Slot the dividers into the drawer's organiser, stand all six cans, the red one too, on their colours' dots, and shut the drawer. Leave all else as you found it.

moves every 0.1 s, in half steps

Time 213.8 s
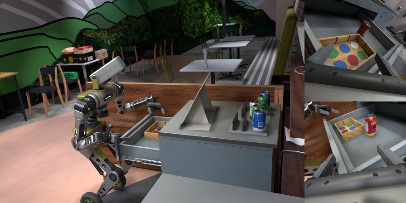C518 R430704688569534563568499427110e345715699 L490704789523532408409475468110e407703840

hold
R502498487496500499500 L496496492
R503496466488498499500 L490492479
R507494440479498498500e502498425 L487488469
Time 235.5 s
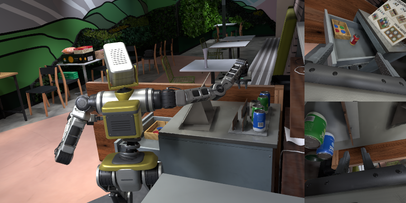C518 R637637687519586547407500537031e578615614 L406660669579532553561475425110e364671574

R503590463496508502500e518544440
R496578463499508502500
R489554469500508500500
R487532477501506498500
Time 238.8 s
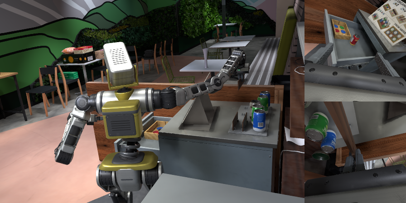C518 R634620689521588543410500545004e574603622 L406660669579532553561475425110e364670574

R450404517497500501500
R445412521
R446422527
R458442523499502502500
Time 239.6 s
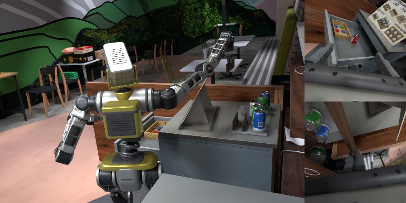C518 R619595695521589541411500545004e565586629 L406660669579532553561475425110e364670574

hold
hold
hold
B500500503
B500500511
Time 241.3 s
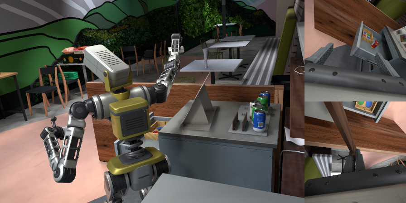C518 R530596766496589546400500491004e523587680 L365660630539532586592475469110e379670529

B500500557
B500500547
R503498499 L501500503 B500500537
B500500525
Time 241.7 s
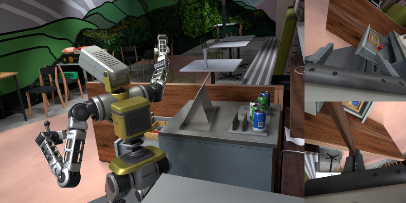C518 R505595774490589545402500478004e507587689 L359660618527532591595475481110e387670519

R503500499 B500500512
R504500498 L502500501
hold
hold
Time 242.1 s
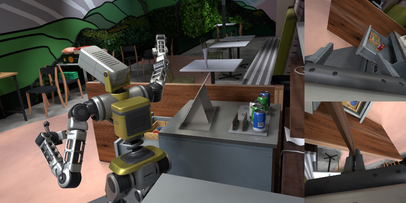C518 R504595775489589545403500477004e506587690 L359660618526532591595475482110e388670518

hold
R496518502500494500500
R491538506502490501500
R488566507502490501500
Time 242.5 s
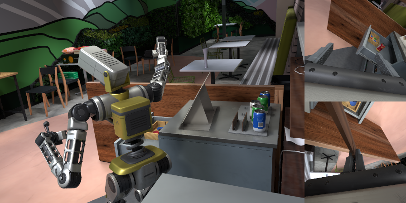C518 R502601776487588545404500472004e507592691 L359660618526532591595475482110e388670518

R488586504502494501500
R489598498502506501500
R490602493502518501500
R489604491502524501500
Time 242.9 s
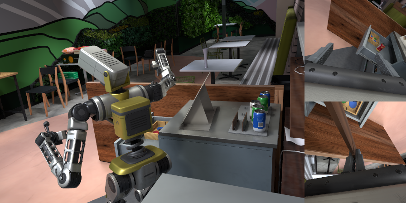C518 R500622775490587548402500479004e515612691 L359660617526532591595475482110e388670518

R491606489500524500500
R492606487500522500500
R492604487500520500500
R492604487502520501500e527548474
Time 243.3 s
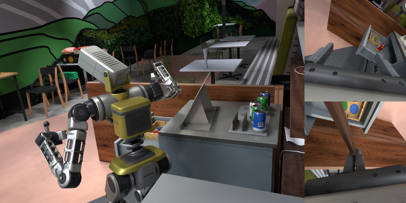C518 R498644772498587549400500496004e522627686 L359660617526532591595475482110e388670518

R492604487502520501500e521544476
R492604487500520500500e514538478
R492604487500520500500e505540482
R492604487500522500500
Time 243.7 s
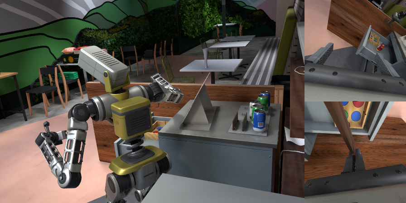C518 R496667770506587549401500511004e525636681 L359660617526532591595475482110e388670518

R492604487502524501500
R492604487502524501500
R490604486500524500500
R489604488500526500500
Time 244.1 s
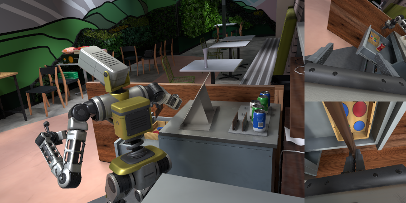C518 R494689767514587548404500529004e522645678 L359660617526532591595475482110e388671518

R491604489500526500500
R493598493500520500500
R494590494500514500500
R496568495501508498500
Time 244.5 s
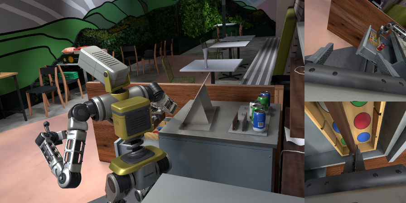C518 R493710766521587545409500542004e513652676 L359660618526533591595475482110e388671518

R498546499
R500522500500500500500
hold
hold
hold
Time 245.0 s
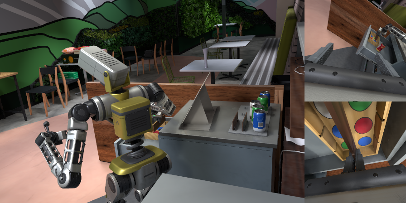C518 R493714766521587545410500543004e510654676 L359660618526532591595475482110e388671518

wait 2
R498502499497500501500
R498506499493500503500
R498512499
R500512500
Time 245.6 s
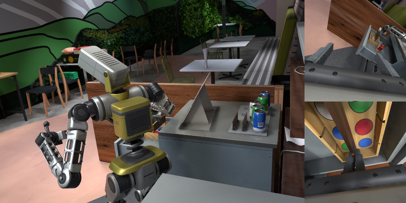C518 R493715765520588543410500543004e509654676 L358660618526532591595475482110e388671518

R501510503
hold
R499506502503500499500
R500512500507500497500
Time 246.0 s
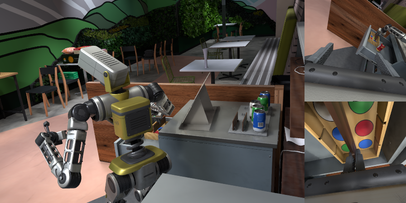C518 R493717766520588543410500543004e508654676 L358660617526532591595475482110e388671518

R500526500
R500536500
R500540500
R500540500
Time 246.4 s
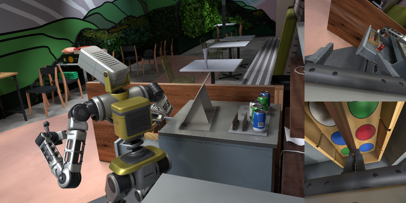C518 R493723765521587545410500543004e505656676 L358660617526532591595475482110e388671518

R500534500
R500522500
R500510500
R500504500
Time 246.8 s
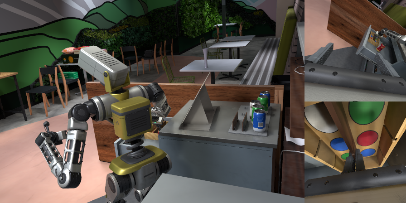C518 R493728765521587545410500543004e502656676 L359660617526532591595475482110e388671518

hold
hold
R500502500500500500522
hold
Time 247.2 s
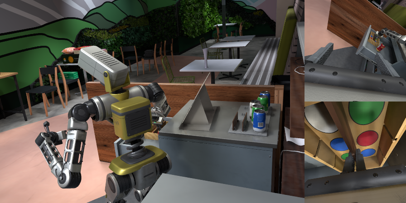C518 R493729765521587545410500543022e502656676 L359660617526532591595475482110e388671518

hold
hold
R500488500
R500472500
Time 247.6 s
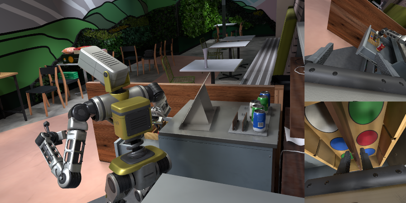C518 R492727765521587545410500543026e502656676 L358660618526532591595475482110e388671518

R501446498
R497422498e547484498
R491406492500496500500
R486400486497492501500
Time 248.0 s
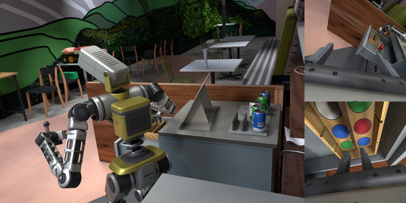C518 R491710764520587546409500541026e512654676 L359660618526532591595475482110e388670518

R483398482497490501500
R482396481497490501500
R481396482497490501500
R479396488497488501500
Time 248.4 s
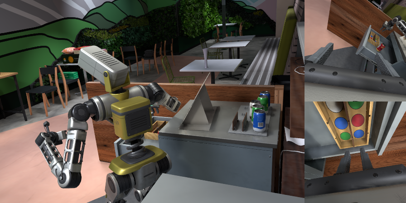C518 R487688760516587546406500534026e519649676 L359660617526532591595475482110e388670518

R481396497497488501500
R483394508497490501500
R483396518497490501500
R483398525497488501500
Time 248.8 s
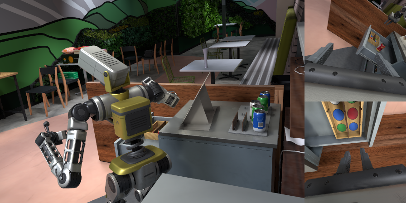C518 R484666762512588545403500526026e518642681 L359660617526532591595475482110e388670518

R485402533497488501500
R487402542497490501500
R488404543497490501500
R491402542500490500500
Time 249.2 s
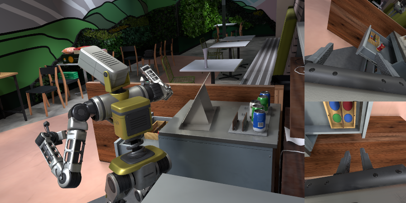C518 R481645771508589544402500518026e508630689 L358660618526532591595475482110e388670518

R496400535500490500500
R498396528500490500500
R502396518499488502500
R508396513498488499500
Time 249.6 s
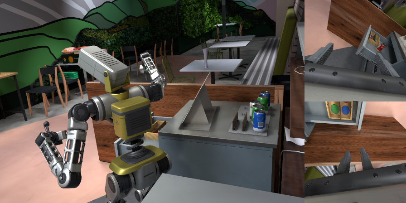C518 R481623776504590544400500510026e500614694 L359660618526532591595475482110e388670518

R509398508498490499500
R509402504498490499500
R508418498500492500500
R508440498500494500500
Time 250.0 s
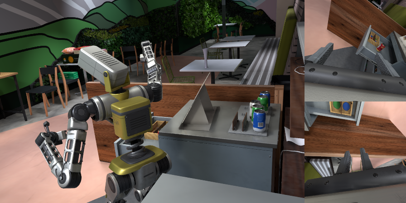C518 R483604776501590543400500503026e493595693 L359660617526532591595475482110e388670518

R506466499500496500500
R503484499
hold
hold
hold
